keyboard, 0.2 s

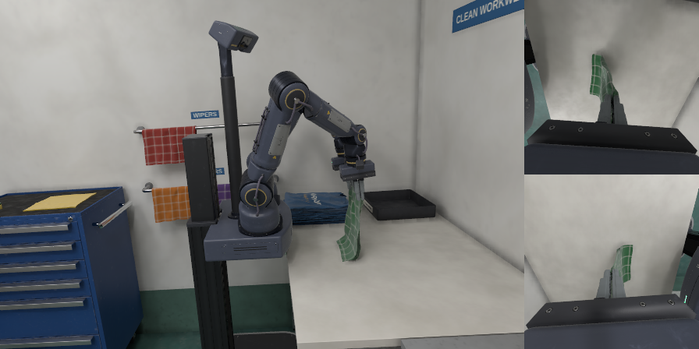R 319 367 1174, 12 99 8, -99 12 2, 3. L 323 365 1314, 13 99 -9, 99 -13 -1, 3. Base. Camera 1420, -1 22 98, 100 7 0

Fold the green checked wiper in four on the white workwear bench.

R> d18 f13 s1 l1 x3 L> d18 f13 x2
